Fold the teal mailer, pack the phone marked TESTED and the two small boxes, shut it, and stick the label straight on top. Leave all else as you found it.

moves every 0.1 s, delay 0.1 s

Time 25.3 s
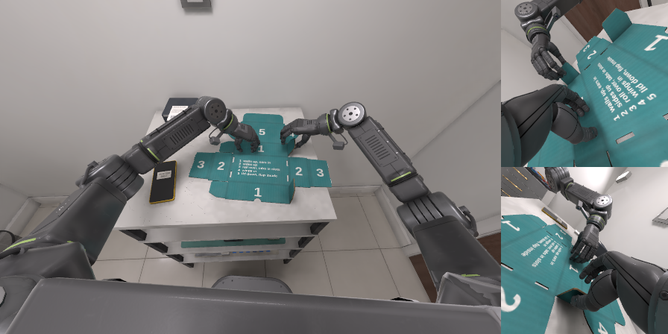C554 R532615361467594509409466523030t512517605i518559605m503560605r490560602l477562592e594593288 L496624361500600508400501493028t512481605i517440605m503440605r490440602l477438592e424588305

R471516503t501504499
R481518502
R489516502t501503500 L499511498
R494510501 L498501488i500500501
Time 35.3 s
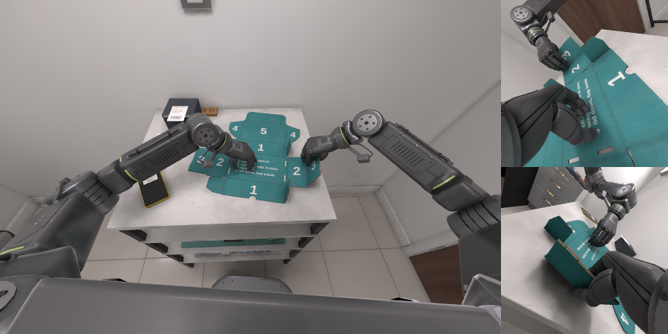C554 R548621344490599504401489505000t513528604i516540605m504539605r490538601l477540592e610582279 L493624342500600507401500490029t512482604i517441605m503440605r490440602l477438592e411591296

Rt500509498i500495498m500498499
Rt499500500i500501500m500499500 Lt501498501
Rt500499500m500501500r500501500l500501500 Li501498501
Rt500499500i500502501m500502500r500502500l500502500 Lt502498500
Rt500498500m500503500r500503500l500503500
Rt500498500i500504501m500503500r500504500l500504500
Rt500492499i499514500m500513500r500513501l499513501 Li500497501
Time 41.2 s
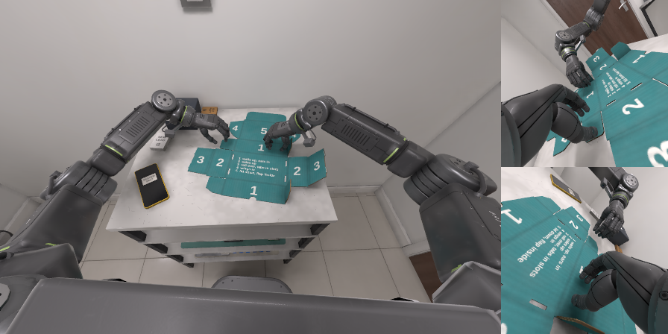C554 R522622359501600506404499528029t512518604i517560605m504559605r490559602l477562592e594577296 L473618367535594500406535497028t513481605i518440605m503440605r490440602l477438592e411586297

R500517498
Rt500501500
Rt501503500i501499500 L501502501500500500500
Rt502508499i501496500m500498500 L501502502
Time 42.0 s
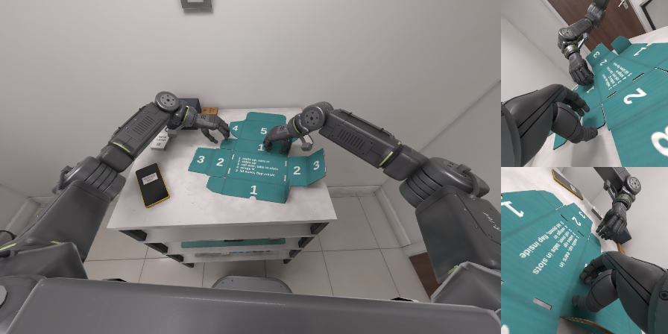C554 R522624361501600507404499528022t512522603i517559605m504556604r490559602l477562592e593579297 L472621370534594501406534497028t513481605i518440605m503440605r490440602l477438592e416586302

Rt501503500i501497500m500501500 L508511499501499500500
Rt500496501i501500501m500502500 L513508498
Rt500494502m500502501 L515503497
Rt500492502i501501502m500502501 L516502497
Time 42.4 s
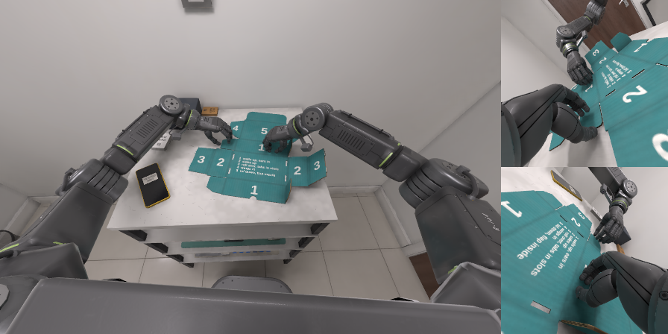C554 R521624360499600508404497528012t513532602i517556603m504557604r490559602l477562592e593579297 L475623369534594502406535497028t513480605i518440605m503440605r490440602l477438592e417587301

Rt500491502i501502501 L514502498
hold
Rt500491502 L508501499t502495499
Ri501503502m500502501 L506497499t502493499
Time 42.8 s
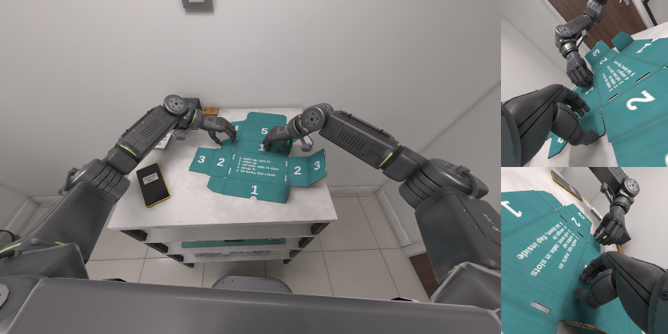C554 R522625361499600508404497528014t513530602i517556603m504557604r490559602l477562592e593579297 L479622369534594502406534497034t511487605i518440605m503440605r490440602l477438592e418587301

L506491499t503491499
Rt499491503 L508484499t503488499
L512479498t503486499
L518478497t504484498
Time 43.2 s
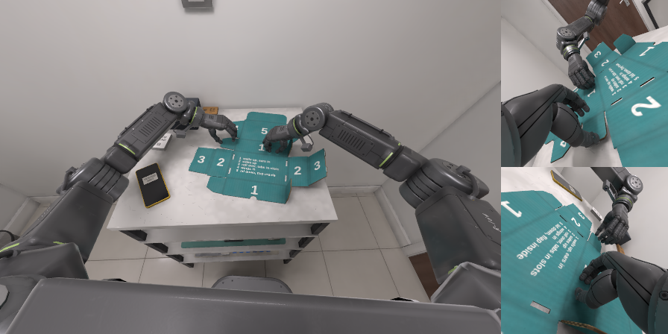C554 R522624360499600508404497528015t513529602i517556604m504558605r490559602l477562592e594579297 L480619369534594502406534497037t511490605i518440605m503440605r490440602l477438592e418587301

Rt499491502 L510481498t505481498
L489488502t505479497e492491501
L475504504t505478496e489492500
L473524505t504487497e492498497
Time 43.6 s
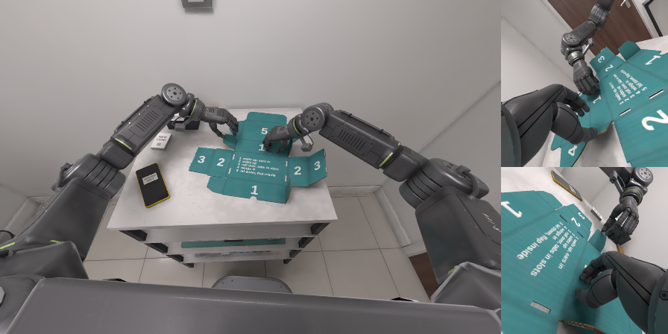C554 R522624360499600508404497528016t513529602i517556604m504558605r490559602l477562592e593579297 L479613369534594502406534497024t514476604i518440605m503440605r490440602l477438592e416584302

L481531503t499504501
L491524501t498510503
Lt497510502
hold
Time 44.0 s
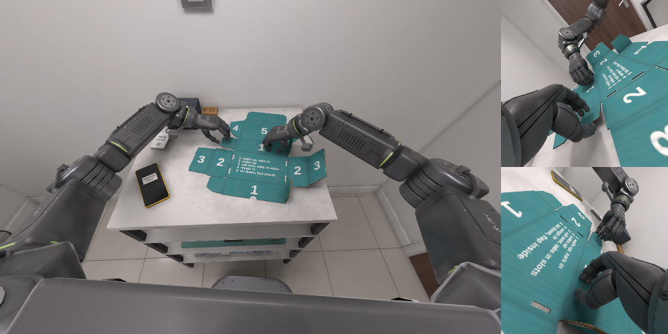C554 R522624360499600508404497528017t513528602i517556604m504558605r490559602l477562592e593579297 L473621369535594502406535497024t514477604i518440605m503440605r490440602l477438592e414584301

Lt499503500
hold
hold
L505503500
L508506500
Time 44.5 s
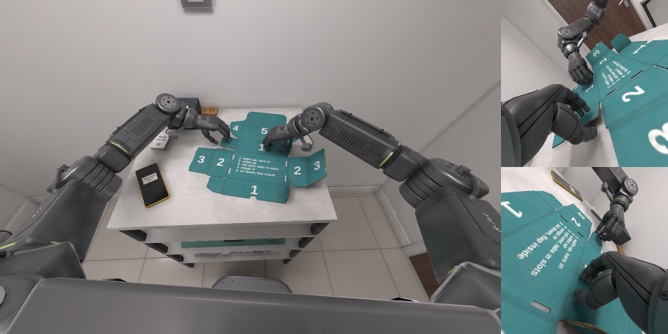C554 R522624360500600508404497528018t513527602i517556604m504559605r490559602l477562592e593579297 L473622369534594502406534497028t512481604i518440605m503440605r490440602l477438592e414585301

L513506499
L517502498
L520491497
L523482496
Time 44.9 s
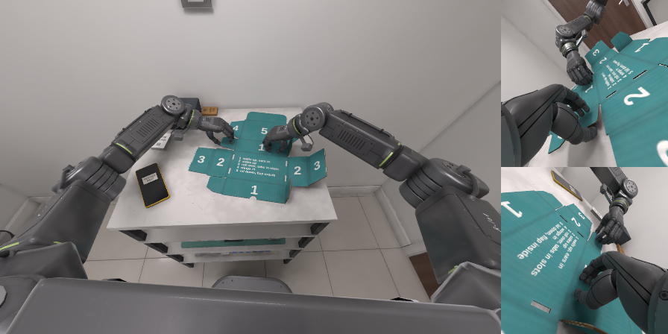C554 R522624360500600508404497528018t513527602i517556604m504559605r490559602l477562592e593579297 L477623369534594502406534497028t512481604i518440605m503440605r490440602l477438592e416586301

L528476496
L533477495
L538486494t501498500
L540497494
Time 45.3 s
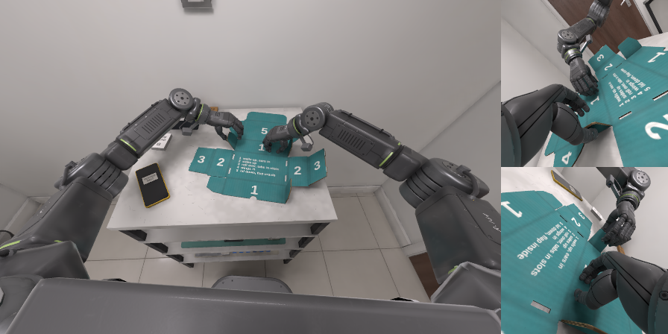C554 R522624360500600507404498528018t513527602i517556604m504558605r490559602l477562592e593579297 L487616368534594502406534497030t512483604i518440605m503440605r490440602l477438592e417584303

L537509494
L530516496t501496500e516505504
L520517497
R503511497 L512514498
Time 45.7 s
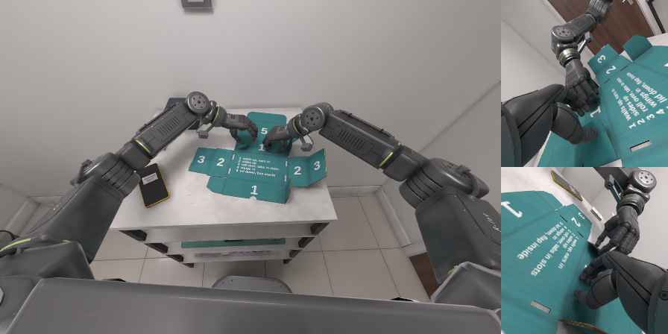C554 R522624360500600508404497528018t513527602i517556604m504558605r490559602l477562592e593579297 L498618366534594501406534497028t513481605i518440605m503440605r490440602l477438592e423586305

R502501489 L506510499
R500491478 L502502500
R497489462 L499484500
R494490451i500501500 L495468499t499500500
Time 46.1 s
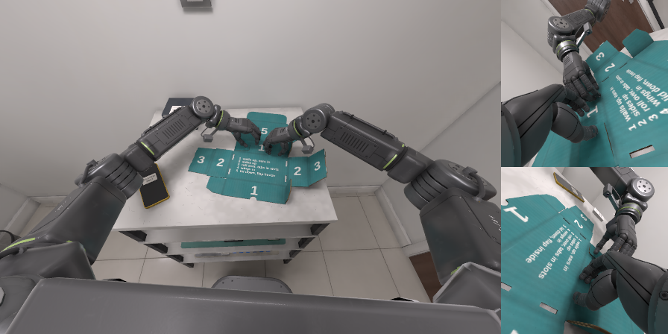C554 R521623355501600507404499528025t512522604i518558605m504559605r490559602l477562592e595579295 L500621365534594501406534497026t514479604i518440605m503440605r490440602l477438592e424587304

R492495444t500498501i500501500 L482459501t499500500
R492498444 L470463500500501500500t499501500
R494499460 L473477499
L484489499
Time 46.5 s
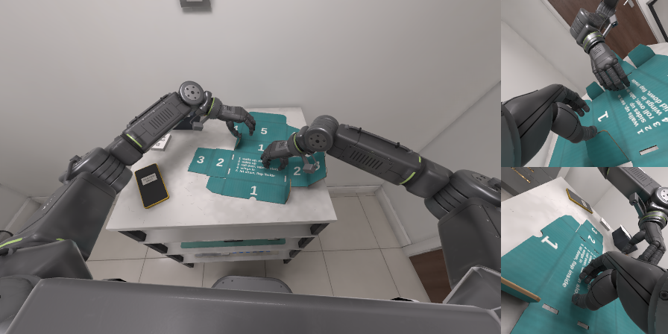C554 R519621338501600507404499528027t512519605i518559605m504559605r490559602l477562592e602579289 L493608366534594502406534497027t513480605i518440605m503440605r490440602l477438592e419582304

L495497499t500501500
hold
hold
hold
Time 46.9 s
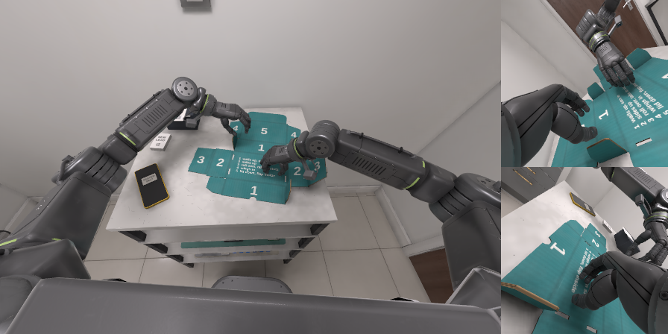C554 R519621335501600507404499528028t512519605i518559605m504559605r490559602l477562592e604579287 L491607365534594501406534498028t513481605i518440605m503440605r490440602l477438592e417581303

hold
R497503480 L486500482
R495508465 L472501465
R495514466 L460502451
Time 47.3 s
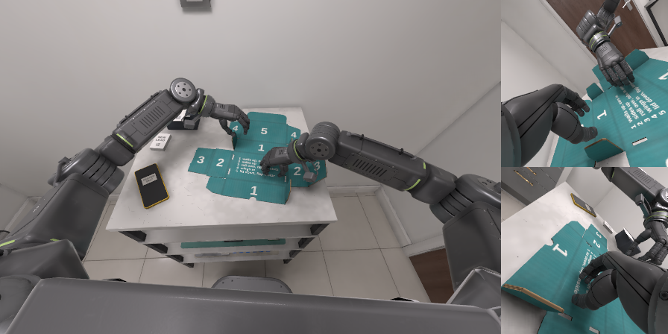C554 R518622332501600507404499528028t512519605i518559605m504559605r490559602l477562592e604579286 L489607362534594501406534498028t513481605i518440605m503440605r490440602l477438592e415582302

R497517479 L458503447
R499514492 L460511447
Rt505500500 L464521449e457498455
Rt507500500 L469532451
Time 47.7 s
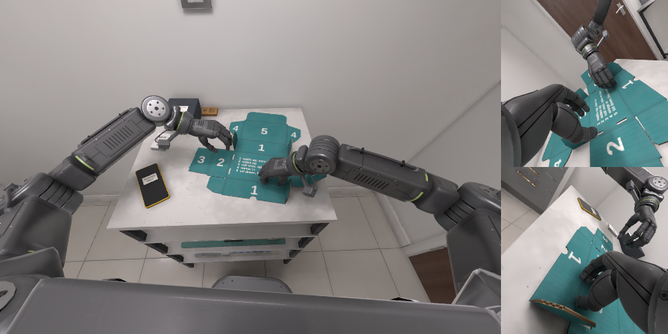C554 R517624326501600508404499528028t507519604i517559605m504559605r490559602l477562592e606581285 L475609346534594502406534497028t513481605i518440605m503440605r490440602l477438592e399584289

R501513499t509500500 L475536455
Rt510501501 L484528468
Rt511501501i501502501
Rt512502501m499501500 L498505495
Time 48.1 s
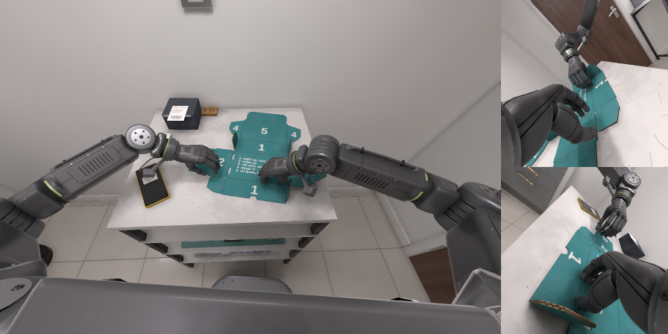C554 R517624326501600508404498528028t507518604i517558604m504559605r490559602l477562592e606581285 L468619332534594502406534497028t513481605i518440605m503440605r490440602l477438592e388583275

Rt513502501
R501513498499501500500t514502501i501503502
Rt515502501
hold
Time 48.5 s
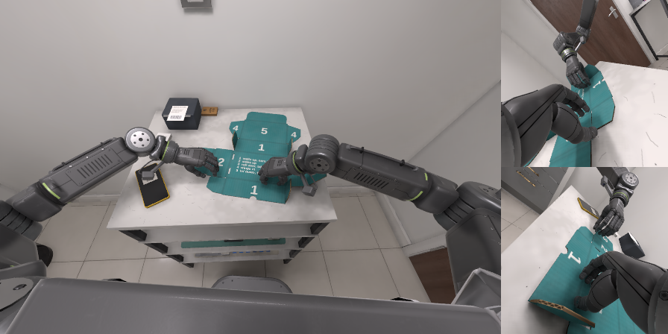C554 R517624327501600508404498528028t508518604i518558605m503560605r490559602l477562592e606581285 L467620331534594501406534498028t513481605i518440605m503440605r490440602l477438592e387583274

Rt515503500
Rt514503500i500504501
Ri500504501 L501501500
L503506501
